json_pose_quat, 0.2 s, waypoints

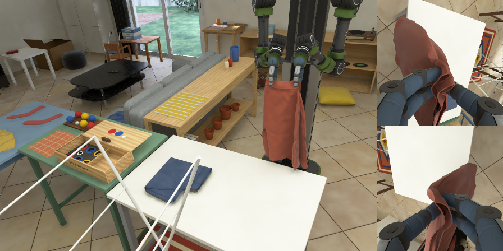R 516 -11 1240, 44 8 -90, -89 -14 -44, 0, tips 0 -5 145, 12 10 148, -12 11 148. L 517 111 1253, 50 4 -87, 86 8 50, 0, tips 0 8 145, 12 -8 147, -12 -6 148. Base. Camera 1857 409 1852, -69 -50 -52, -54 84 -9
{"right": {"position": [0.516, -0.011, 1.240], "rotation": [0.175, -0.742, 0.631, -0.145], "gripper": 0.000, "thumb": [0.000, -0.005, 0.145], "index": [0.012, 0.010, 0.148], "middle": [-0.012, 0.011, 0.148]}, "left": {"position": [0.517, 0.111, 1.253], "rotation": [0.175, 0.650, 0.714, 0.190], "gripper": 0.000, "thumb": [0.000, 0.008, 0.145], "index": [0.012, -0.008, 0.147], "middle": [-0.012, -0.006, 0.148]}, "base": [0.000, 0.000, 0.000]}

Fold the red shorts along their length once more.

{"right": {"gripper": 0.001, "thumb": [0.000, 0.026, 0.125], "index": [0.012, -0.017, 0.133], "middle": [-0.012, -0.015, 0.134]}, "left": {"position": [0.516, 0.112, 1.254], "rotation": [0.177, 0.650, 0.714, 0.193], "thumb": [0.000, -0.022, 0.126], "index": [0.012, 0.017, 0.134], "middle": [-0.012, 0.020, 0.133]}}
